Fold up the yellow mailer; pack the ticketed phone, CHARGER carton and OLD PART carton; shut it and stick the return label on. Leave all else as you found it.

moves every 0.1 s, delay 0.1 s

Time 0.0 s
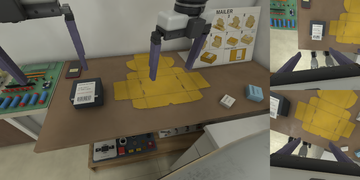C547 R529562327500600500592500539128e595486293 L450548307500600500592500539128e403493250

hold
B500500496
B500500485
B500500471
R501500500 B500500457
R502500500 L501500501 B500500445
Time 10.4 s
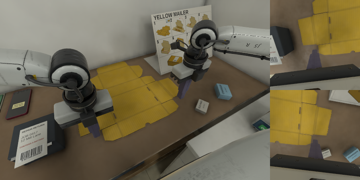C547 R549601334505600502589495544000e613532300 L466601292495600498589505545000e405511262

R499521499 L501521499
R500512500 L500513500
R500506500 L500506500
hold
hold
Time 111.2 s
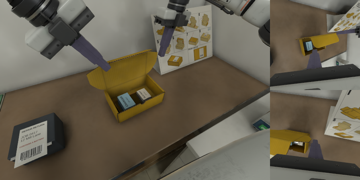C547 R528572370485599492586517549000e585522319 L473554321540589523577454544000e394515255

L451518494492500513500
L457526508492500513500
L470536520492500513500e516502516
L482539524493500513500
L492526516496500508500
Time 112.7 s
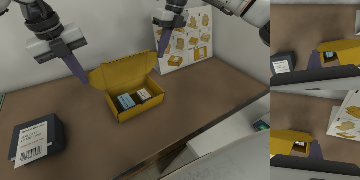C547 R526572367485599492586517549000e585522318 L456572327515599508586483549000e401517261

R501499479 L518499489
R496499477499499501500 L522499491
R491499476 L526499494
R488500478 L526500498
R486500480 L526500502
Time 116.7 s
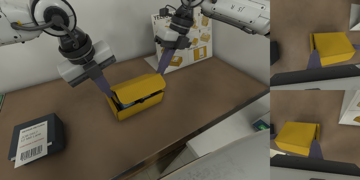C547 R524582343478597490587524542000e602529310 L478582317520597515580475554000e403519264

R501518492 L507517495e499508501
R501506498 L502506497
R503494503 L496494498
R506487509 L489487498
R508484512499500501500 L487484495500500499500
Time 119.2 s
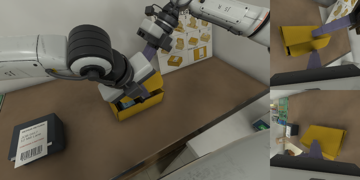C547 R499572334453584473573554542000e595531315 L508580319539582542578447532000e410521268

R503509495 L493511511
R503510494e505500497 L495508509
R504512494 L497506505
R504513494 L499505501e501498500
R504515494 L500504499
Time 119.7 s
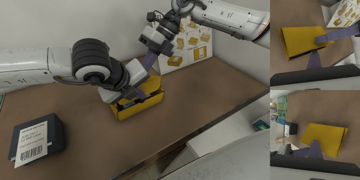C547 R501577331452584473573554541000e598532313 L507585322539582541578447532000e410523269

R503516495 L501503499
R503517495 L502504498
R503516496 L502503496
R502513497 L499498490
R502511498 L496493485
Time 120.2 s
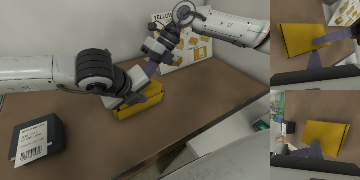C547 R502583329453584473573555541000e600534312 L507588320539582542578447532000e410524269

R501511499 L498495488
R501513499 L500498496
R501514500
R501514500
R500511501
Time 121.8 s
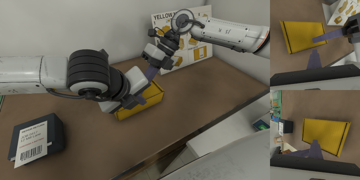C547 R503587328453584473573554542000e601536311 L507586316539582542578447532000e408522268

B476500511
B461499518
B451499522
L500500499 B448499523
B451499522
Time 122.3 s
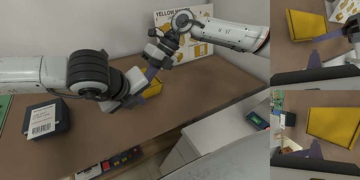C547 R503587328453584473573554542000e600536311 L507586316539582542578447532000e408522268

B461499518
B476500512
hold
hold
hold
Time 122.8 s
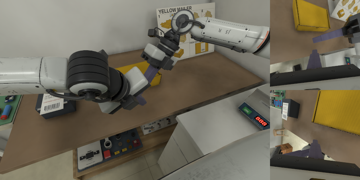C547 R503587328453584473573554542000e601536311 L506586316538582542578447532000e408522267

R500500500
L501499499
hold
hold
hold
R505495512500503501500 L480496499495490494500
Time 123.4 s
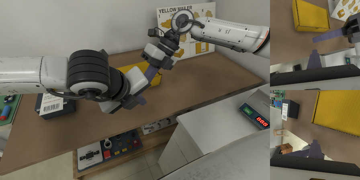C547 R502587328453584473573554542000e600536311 L507586316539582542578447532000e408522268

R509490525500506502500 L460491499491480487536
R510490530500507502500 L452490499490476485500
R510493530501507501500 L453491498489476485500
R511495531501508502500 L454492496489476485500
R510497532501508502500 L453493494489476485500
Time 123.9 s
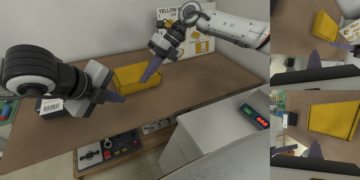C547 R508583344447582480576557532000e602536310 L483581314542579544541440569013e387528251

R509500532500507502500 L454496491489476486500e468506458
R509501532500507501500 L454498488489476486500e473504456
R509501531501508501500e497499502 L455499487489476486500
R509500531501508502500e497499502 L455498486489477485500
R509501532501508502500e495499504 L454499486491478486500
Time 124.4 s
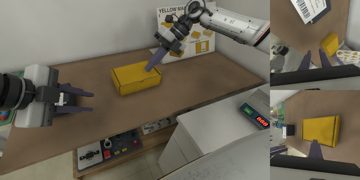C547 R513583361442580488578559522000e600537312 L457579308543577548488452587036e372531226

R509502532501507502500 L454501486496481490500
R509500531501507502500 L455503487509489498500
R509500531501508502500 L456506489522496506500
R509501530501508501500 L461515492526499510500
R508501528501507501500 L468522496524500510500
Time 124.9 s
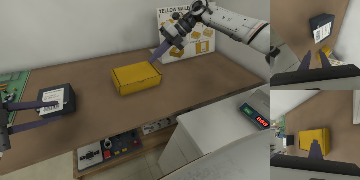C547 R518583378438578497578562511000e595537315 L433582302534562571472434570036e368537192

R506501519500505501500 L480517497516501507500
R502501508
L499501500
L500500500500500500500
hold
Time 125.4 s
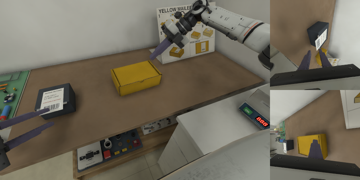C547 R519583383437578499577563508000e593537316 L428587301532553579477423560036e370538183

L500500500
hold
hold
L494504513
L489508525500500500472
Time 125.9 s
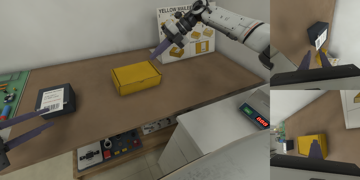C547 R519583383437578500578563508000e593537316 L427587303532553579477423560036e369539185

L490507524
L494501516
L497495507
L499492502
L497492504
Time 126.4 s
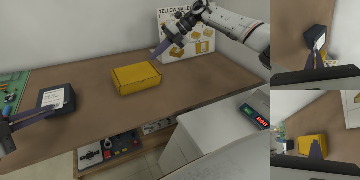C547 R519583383437578500578563508000e593537316 L425587310532552579477423560006e368540192

L498495502
hold
hold
L500500500
L501500500500500500494
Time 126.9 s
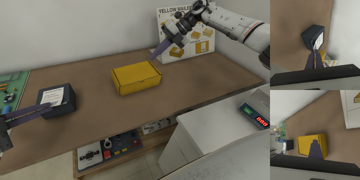C547 R519583383437578500578563508000e593537316 L424586310532553579477423560006e368539191

hold
hold
L500500500
hold
hold
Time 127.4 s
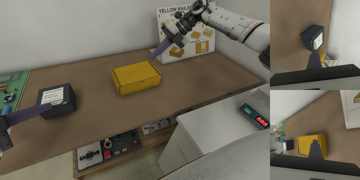C547 R519583383437578499578563508000e593537316 L424585311531552579477423559000e368539191

L500498499
L500490500
L499477502498500499500
L499465504497500499500
L501459507496500499500
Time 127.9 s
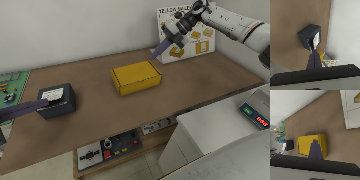C547 R519583383437578500578563508000e593537316 L424576311532554578477425561000e368537192

L505459510495499498500
L513468515495499498500
L524481521496500498500e501489541
L532493525496500498500e503489546
L535499526496499498500
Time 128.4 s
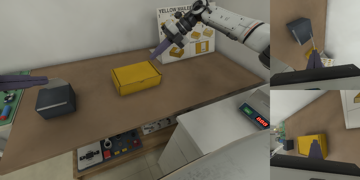C547 R519583383437578500578563508000e594537316 L433562321534559573474432568000e368531210

L535501526496499499500
L535501527496499499500
L535502527496499498500
L535502526497500498500
L535502525497500498500
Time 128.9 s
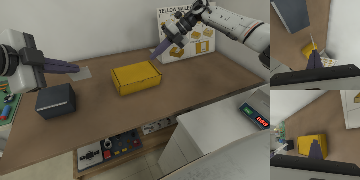C547 R519583383437578500578563508000e593537316 L453562335535564568471438573000e377528236

L535501526496499498500e525493539
L535501526496499498500e528491537
L535501526496500498500
L535501526496500498500
L535501526496499498500
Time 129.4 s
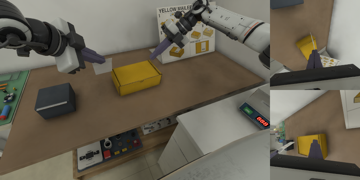C547 R519583383437578500578563508000e594537316 L472563350537569563468446578000e393525257

L535501526497499498500
L535501526497499498500
L535501526496499498500
L535501526496500498500
L535501526497500498500
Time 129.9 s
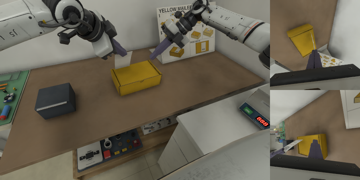C547 R519583383437578500578563508000e593537316 L492564364538573557466454582000e415525271

L535501527497499499500
L527501521497499499500
L513500510
hold
hold
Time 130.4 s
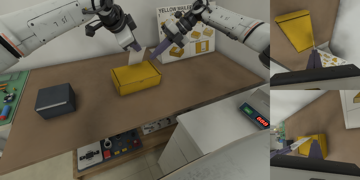C547 R519583383437578500578563508000e593537316 L503565372539575554464458584000e432526276

hold
L500502499
L500504498
L501505498501500500500
L502505497503500501500
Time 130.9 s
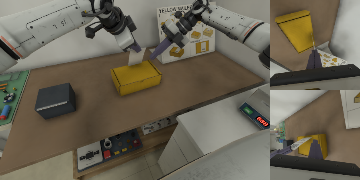C547 R519583383437578500578563508000e594537316 L503566372539574555464458583000e431526276

L503507491506500502500
L505509486509500504500
L507513482512500505500
R499500499 L509517481513500506500
R488500495 L508521482513500506500
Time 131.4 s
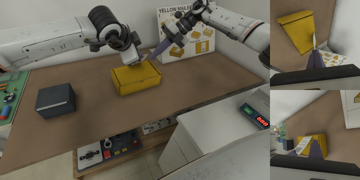C547 R519583383437578499577563508000e594537316 L506572364533565568468440573000e423526274

R476500490500501500500 L506522485512500505500
R467503486 L505522489511500504500
R465506484500501500500 L504522493509500504500
R470511486e497499501 L503519495506501503500
R479515489e497502501 L501515497504500502500
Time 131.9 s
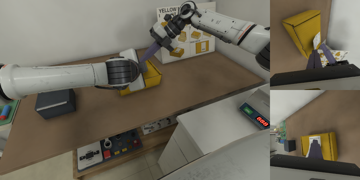C547 R503586376437578500578562507000e592537316 L509584358529554579474425561000e422534275

R489515494 L500509499503500501500
R497515498 L501504500501500501516
R500509500
R501507500
R501507500500500499500
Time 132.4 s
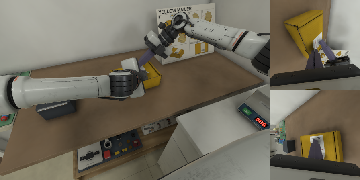C547 R500591375437577501577563507000e591541317 L509588358528553580475423559016e423537275

L501499498
L503499493
L504499490
L505497488
L506495489499500499484
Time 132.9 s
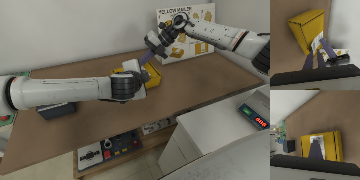C547 R500591375437577501577563507000e592541317 L511587354528553580475423559016e422537275

L506494498495500498500
R501506500 L506494508492500497500
R500500502 L500498517494500497500
R499494505 L493504522
R494493515 L493510515
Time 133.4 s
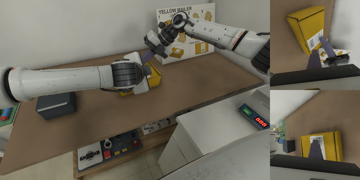C547 R500591375437578501578563507000e591540317 L512585358530558576472429565000e424534275

R491498521 L498514505
R493506515 L500515500
R498510506 L500512500
R501507501
R501505500 L500501500
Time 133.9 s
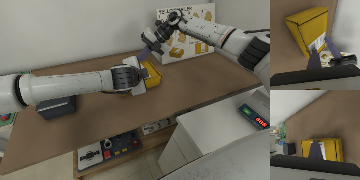C547 R497591382437577501577563507000e584541320 L511591360530557576472429565000e425538276

R501498500 L500494500
R503488500 L498484500499500500500
R511472500 L487472499494500498500
R522462500500500500540 L475466496488500496540
R535467499500500500540 L462470492486500494540e467472485
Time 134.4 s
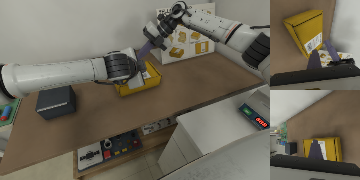C547 R503581381437578501578563507000e587537319 L505580359532563571470436571000e419530274

R543477498500500500540 L454480489486500494540
R547482499500500500540 L450486488485500494540
R547482499500500500540e521490487 L450487487485500493540
R548483498499499500535e519489487 L449488486485500493528
R544484498 L453489487486501494500
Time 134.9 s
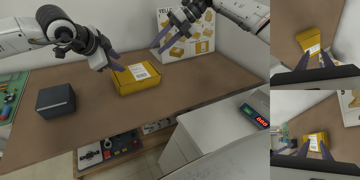C547 R528569381437578501577563507061e599532312 L479570353540575552463461584060e400525263

R527491499 L471494492491501497500
R509497500
hold
L500501500
hold
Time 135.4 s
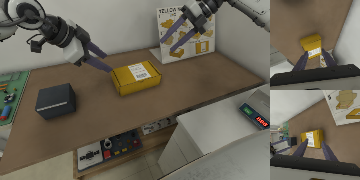C547 R535566380437578500578563507061e601531311 L471569350543578546463469588060e397525260

hold
hold
R499501501
hold
hold
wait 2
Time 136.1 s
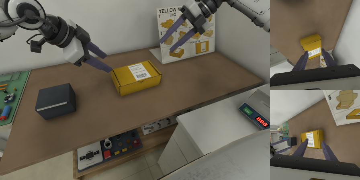C547 R535566381437578500578563507061e601531311 L471569350543578546463469587060e397525260

hold
hold
hold
hold
hold
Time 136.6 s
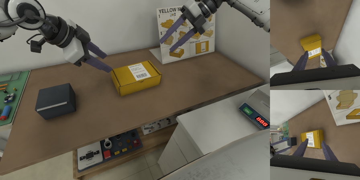C547 R534566381437578500578563507061e601531311 L471569350543578546463469587060e397525260

done
